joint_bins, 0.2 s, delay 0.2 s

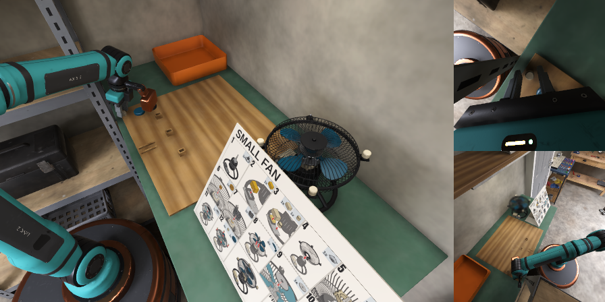R joints -41 -7 116 16 73 80, 401 374 28, -20 19 -96, 69 72 0, 32. Base. Camera 385 -523 637, 31 59 -74, 86 -51 -5

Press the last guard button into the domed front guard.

128 128 128 128 128 128 0 128 128 128
